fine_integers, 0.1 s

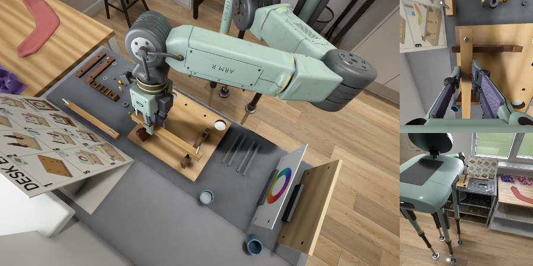R 689 -38 907, 25 1 -97, -97 -3 -25, 19. Base. Camera 804 170 1375, -34 -18 -92, -57 82 5
68920,-3849,90694,-21131,20528,-2611,1925,0,0,0

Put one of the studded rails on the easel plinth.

69027,-3829,90293,-21123,20516,-2683,43,-11,-7,1
